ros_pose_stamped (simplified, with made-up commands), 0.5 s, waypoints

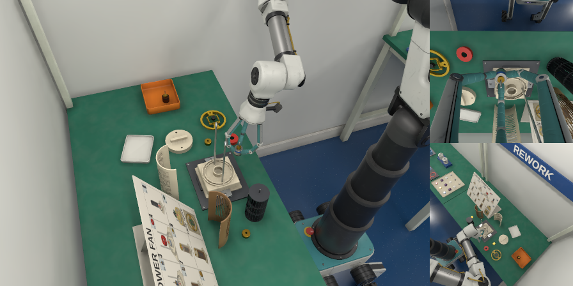R 402 -205 100, 19 1 -98, 45 89 10, 22, tips 0 -19 198, 15 8 199, -15 8 199. Base. Camera 701 428 979, -20 -60 -78, -96 29 3
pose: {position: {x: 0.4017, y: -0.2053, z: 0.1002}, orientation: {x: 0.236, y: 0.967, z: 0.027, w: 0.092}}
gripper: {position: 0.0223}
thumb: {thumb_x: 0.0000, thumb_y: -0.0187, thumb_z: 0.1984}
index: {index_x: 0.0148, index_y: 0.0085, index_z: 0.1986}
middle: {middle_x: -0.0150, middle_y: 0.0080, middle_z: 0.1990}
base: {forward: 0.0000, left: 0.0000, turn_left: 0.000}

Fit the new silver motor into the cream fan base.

pose: {position: {x: 0.4612, y: -0.1676, z: 0.0944}, orientation: {x: 0.235, y: 0.967, z: 0.026, w: 0.093}}
gripper: {position: 0.0080}
thumb: {thumb_x: 0.0000, thumb_y: -0.0052, thumb_z: 0.1943}
index: {index_x: -0.0043, index_y: -0.0025, index_z: 0.1915}
middle: {middle_x: 0.0060, middle_y: -0.0041, middle_z: 0.1910}
base: {forward: 0.0000, left: 0.0005, turn_left: 0.000}
